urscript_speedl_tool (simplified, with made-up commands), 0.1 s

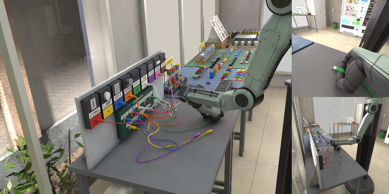R 321 702 1380, 16 88 44, 94 0 -33, 3, tips 22 39 128, 24 70 130, 8 52 80, -13 50 71. Base. Camera 1550, -3 36 93, 100 8 0

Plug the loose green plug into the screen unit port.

speedl(in_tool([0.023, -0.005, -0.041, 0.02, -0.01, -0.04]), a=5)
rq_move(255)
set_thumb([0.000, 0.000, 0.000])
set_index([0.000, 0.000, 0.000])
set_middle([0.000, 0.005, -0.015])
set_ring([0.000, 0.004, -0.015])
set_base([0.000, 0.000, 0.00])
